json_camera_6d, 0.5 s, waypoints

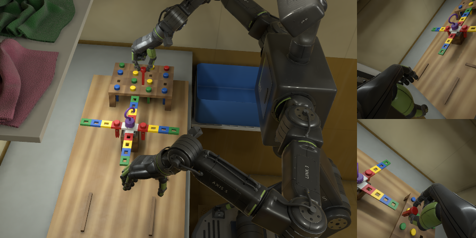R -126 -182 1582, -6 74 67, -100 -7 -1, 9, tips 15 28 124, 16 61 126, 6 44 66, -9 41 59, -21 40 54. L -83 177 1180, -6 75 66, 89 35 -31, 66, tips 15 -6 124, 21 -87 125, 4 -87 125, -13 -87 121, -27 -87 110. Base. Camera 1161, 6 -74 -67
{"right": {"position": [-0.126, -0.182, 1.582], "rotation": [-0.036, 0.673, -0.738, -0.998, -0.069, -0.015], "gripper": 0.009, "thumb": [0.015, 0.028, 0.124], "index": [0.016, 0.061, 0.126], "middle": [0.006, 0.044, 0.066], "ring": [-0.009, 0.041, 0.059], "little": [-0.021, 0.040, 0.054]}, "left": {"position": [-0.083, 0.177, 1.180], "rotation": [0.460, -0.567, 0.683, 0.886, 0.346, -0.309], "gripper": 0.066, "thumb": [0.015, -0.006, 0.124], "index": [0.021, -0.087, 0.125], "middle": [0.004, -0.087, 0.125], "ring": [-0.013, -0.087, 0.121], "little": [-0.027, -0.087, 0.110]}, "base": [0.000, 0.000, 0.000]}

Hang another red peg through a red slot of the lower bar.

{"right": {"position": [-0.153, -0.068, 1.489], "rotation": [-0.048, 0.670, -0.741, -0.997, -0.081, -0.009], "gripper": 0.000, "thumb": [0.016, 0.034, 0.123], "index": [0.017, 0.056, 0.124], "middle": [0.006, 0.044, 0.066], "ring": [-0.010, 0.041, 0.059], "little": [-0.021, 0.040, 0.054]}, "left": {"position": [-0.083, 0.177, 1.179], "rotation": [0.460, -0.568, 0.683, 0.886, 0.347, -0.309], "gripper": 0.066, "thumb": [0.015, -0.006, 0.125], "index": [0.021, -0.087, 0.125], "middle": [0.004, -0.087, 0.125], "ring": [-0.013, -0.087, 0.121], "little": [-0.027, -0.090, 0.109]}, "base": [0.000, 0.000, 0.000]}
